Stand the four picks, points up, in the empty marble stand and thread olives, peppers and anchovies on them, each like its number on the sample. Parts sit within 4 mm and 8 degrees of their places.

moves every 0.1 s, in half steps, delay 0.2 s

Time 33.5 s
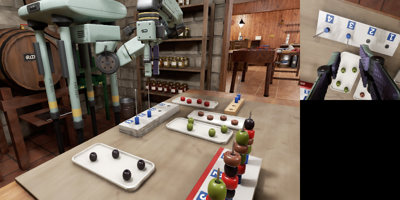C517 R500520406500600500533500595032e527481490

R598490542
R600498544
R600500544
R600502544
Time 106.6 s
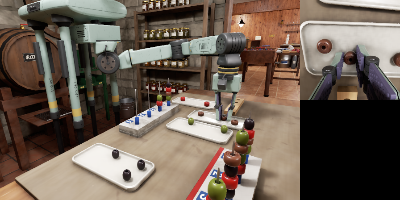C517 R564565406500600500416500555021e537510492

hold
R498488500
R494472502
R474458506
R450450510
R432442514
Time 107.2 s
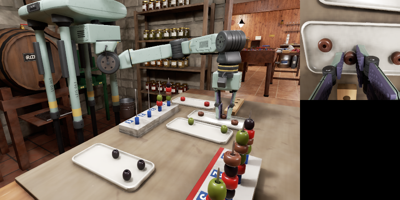C517 R563561407500600500416500555021e536507493

R422440518500500502500
R418440518
R418440518
R420442516
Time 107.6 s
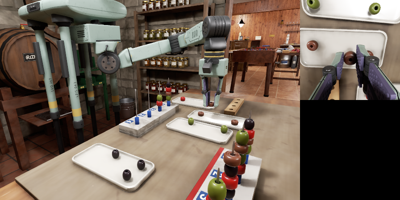C517 R550551409501600500416501555021e535502498

R418440516e490474512
R416440518e488470510
R420444518e486466510
R420446518e486466506
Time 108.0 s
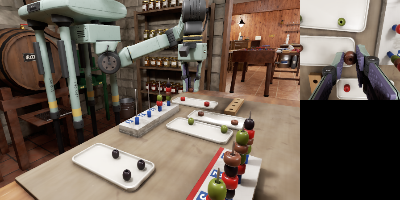C517 R533538413501600500416501555021e532495502

R420452516
R428468514
R442488512
R462504508
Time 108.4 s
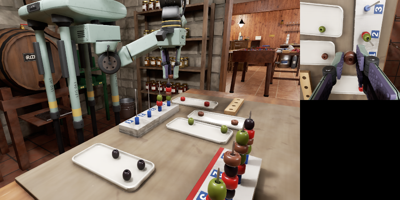C517 R514525418501600500416501555021e528486504

R482514502
R494512500
hold
hold
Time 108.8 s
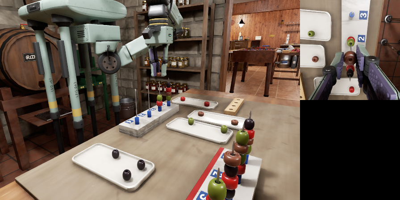C517 R507526419500600500416500555021e528486504

R500508500
R500516500
R500522500
R500524502
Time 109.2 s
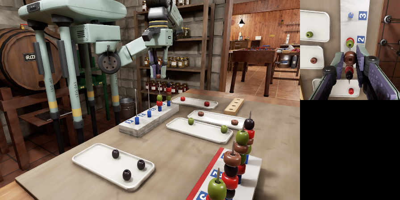C517 R507528419500600500416500555021e528487504

R500534500
R500544500
R500546500
R500542500
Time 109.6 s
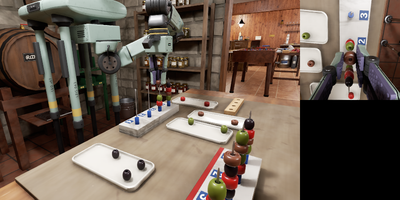C517 R507534419500600500416500555021e529489505

R500532500
R500520500
R500510500
hold
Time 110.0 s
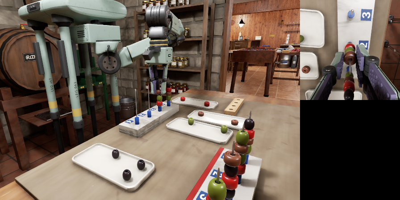C517 R507543419500600500416500555021e531493505

hold
hold
R500500500500500500511
hold
hold
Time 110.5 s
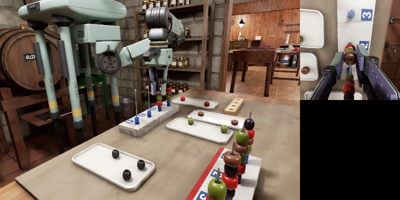C517 R507543419500600500416500555021e531493506

hold
R500498500
R500486500
R502470500
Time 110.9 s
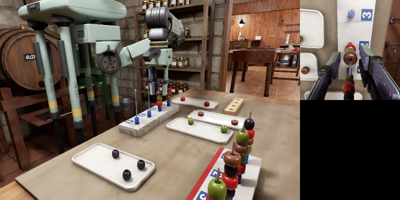C517 R507543419500600500416500555032e531493506

R502448500
R500428500
R504424496
R512432490500500500496
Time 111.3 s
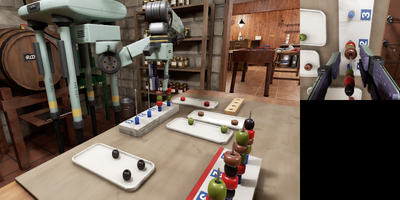C517 R507537419500600500416500555032e530491505

R526464480
R538500470
R546538462
R552564460
